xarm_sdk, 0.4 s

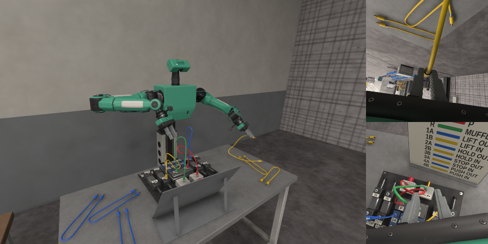R 544 -316 340, 53 23 -82, 41 -91 1, 28. L 618 342 232, 70 28 -66, -37 93 -1, 13. Base. Camera 1347 -788 706, -79 53 -29, 56 83 1
right.set_servo_cartesian([544.1, -315.5, 340.5, 179.0, -35.3, 25.0])
right.set_gripper_position(220)
left.set_servo_cartesian([618.5, 341.5, 232.0, -179.4, 49.1, -157.6])
left.set_gripper_position(98)
base.move(0.0, 0.0, 0.0)

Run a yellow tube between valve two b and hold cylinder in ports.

right.set_servo_cartesian([544.2, -315.8, 340.5, 179.0, -35.3, 25.0])
left.set_servo_cartesian([592.3, 309.7, 309.3, -179.4, 49.0, -160.3])
left.set_gripper_position(0)
base.move(-0.1, 0.2, 0.0)
